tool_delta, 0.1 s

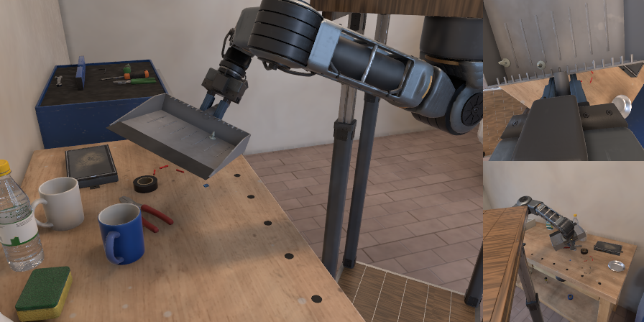R -87 350 948, -44 82 -37, -87 -31 38, 26. Camera 1401, 0 44 90, 100 0 0

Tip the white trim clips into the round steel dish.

R457519480489495513474
